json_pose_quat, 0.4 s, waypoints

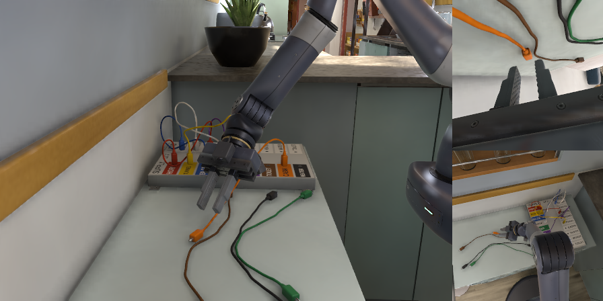R 585 111 50, 33 69 -64, -90 43 0, 23. Base. Camera 514 871 383, 5 -96 -29, -100 -6 0
{"arm": {"position": [0.585, 0.111, 0.050], "rotation": [0.357, -0.483, 0.767, 0.224], "gripper": 0.023}, "base": [0.000, 0.000, 0.000]}

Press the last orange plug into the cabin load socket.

{"arm": {"position": [0.602, 0.147, 0.033], "rotation": [0.357, -0.480, 0.770, 0.222]}}
